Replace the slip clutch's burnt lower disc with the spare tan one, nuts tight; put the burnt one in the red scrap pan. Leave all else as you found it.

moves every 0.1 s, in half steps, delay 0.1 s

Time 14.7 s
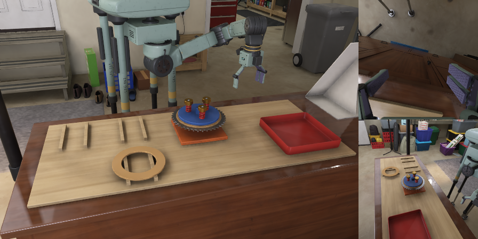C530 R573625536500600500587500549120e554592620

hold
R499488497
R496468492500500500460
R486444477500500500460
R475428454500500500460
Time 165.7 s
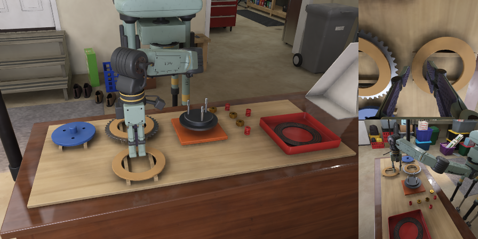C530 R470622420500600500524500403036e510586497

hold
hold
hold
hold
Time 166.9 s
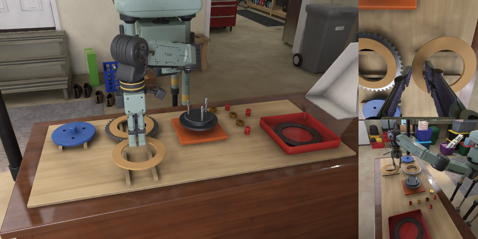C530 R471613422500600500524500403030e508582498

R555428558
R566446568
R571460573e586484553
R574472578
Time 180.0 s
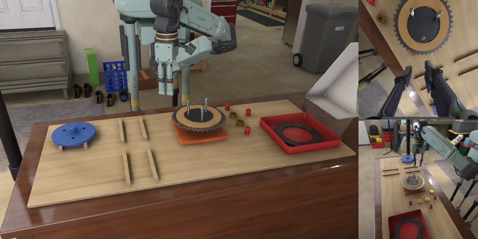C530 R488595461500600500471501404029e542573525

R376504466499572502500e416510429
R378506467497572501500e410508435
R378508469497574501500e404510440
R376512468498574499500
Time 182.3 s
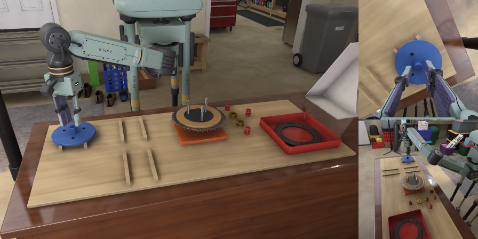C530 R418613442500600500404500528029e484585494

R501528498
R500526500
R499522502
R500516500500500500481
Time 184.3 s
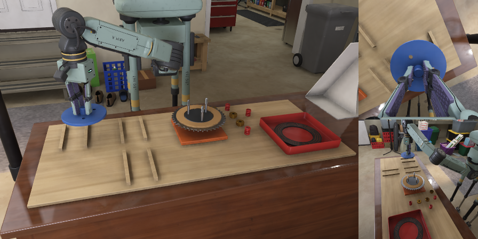C530 R432602443500600500404500529020e491580496

R616464512e591476531
R618474513e591474538
R622478514500498500500e591478544
R624484513e585488544
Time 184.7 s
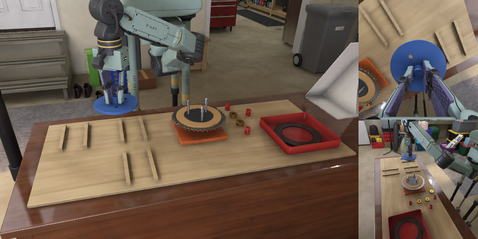C530 R456595446500600500404500529020e510575502

R622486512e578490546
R620488513501500498500e571490546
R622490514e568492549
R620494513e562496549
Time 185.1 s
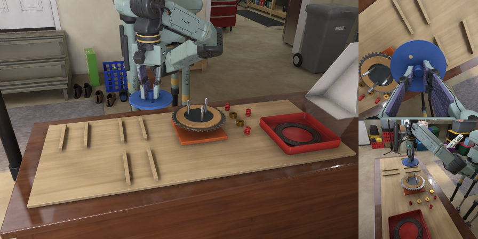C530 R482593449500600500404500529020e528573512

R620496511e556498549
R616498510e550498548
R604502510e542500541
R581512509
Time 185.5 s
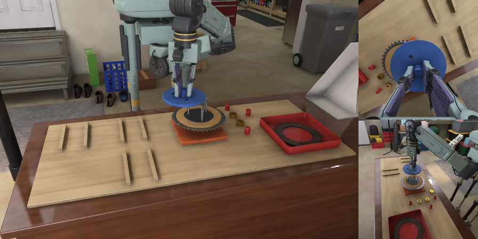C530 R507593451500600500404500529020e540573523

R551518506
R520512502
hold
R500498500
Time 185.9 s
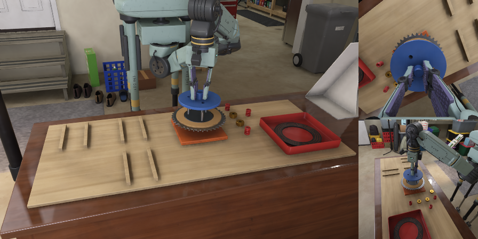C530 R516596453500600500404500529020e546575528

hold
hold
R500502500
R499506502
R499508502
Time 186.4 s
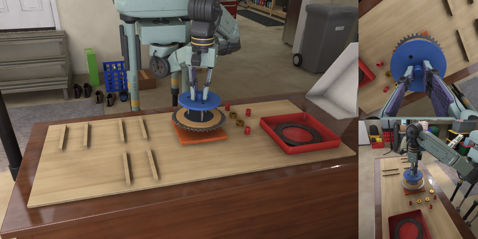C530 R516596452500600500404500529020e546575528

R500508500
hold
hold
hold
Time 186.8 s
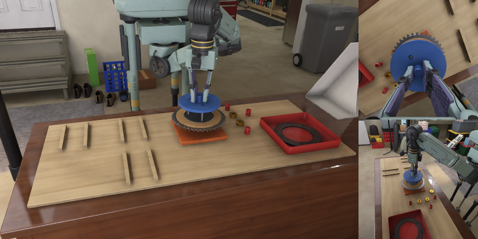C530 R516598453500600500404500528020e547576528

hold
hold
R497498501
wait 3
R499516502
R499534502
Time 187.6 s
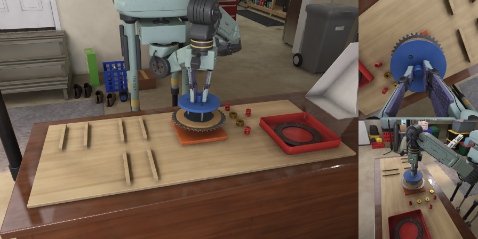C530 R516598453500600500404500528020e547576528

R500544500
R500542500
R502532501
R500516500
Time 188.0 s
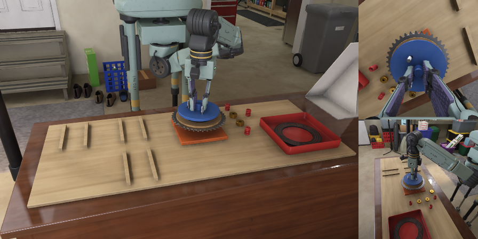C530 R516606453500600500404500528020e550580529

R499504502
hold
R500500500
hold
R500502500500500500510
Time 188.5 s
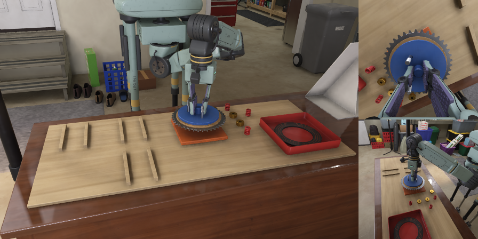C530 R516608453500600500404500529020e551581529

R500502500500500500509
hold
R500500500
hold
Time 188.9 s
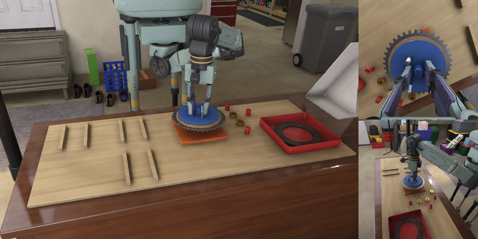C530 R516609453500600500404500528029e551581529

hold
R500484500
R500464500
R500448500
R502444501
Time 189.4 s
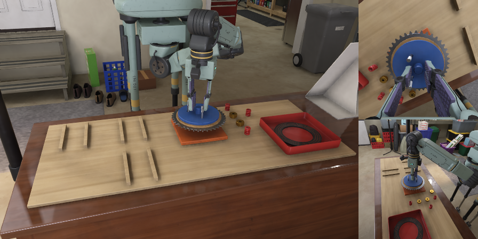C530 R516604453500600500404500529029e549579529

R515454499500496500500
R531470495501490498500
R559486492501484498500
R581500488500480500500
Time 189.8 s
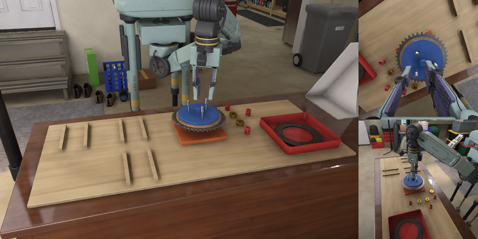C530 R520595452500600500403500524029e546575528

R603512487500474500500
R607522486500474500500
R600536488498474499500
R594554488499474497500
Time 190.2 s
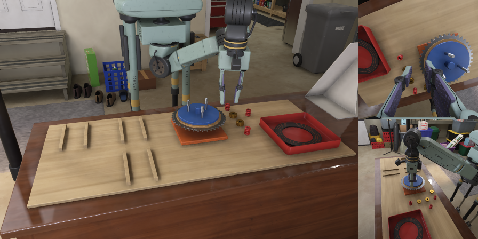C530 R541598450499600501400499507029e548576530

R575570490499474497500
R549576493501478498500
R525564495500484500500
R509546499498488499500
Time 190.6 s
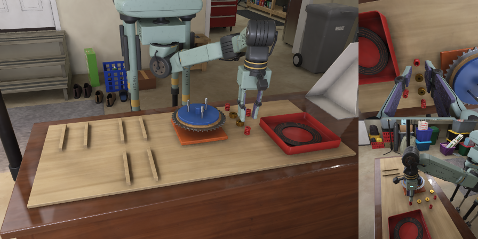C530 R555613448500600501401500489029e554582532

R502524501
R500508500
hold
hold
R500508500
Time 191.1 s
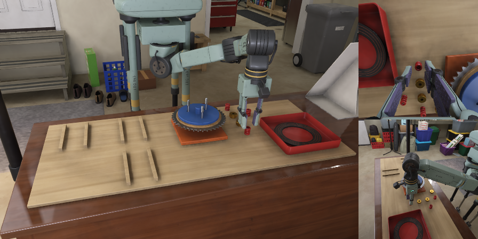C530 R555617448500600500401500485029e556585534

R500518500
R500524500
R500524500
R500520500
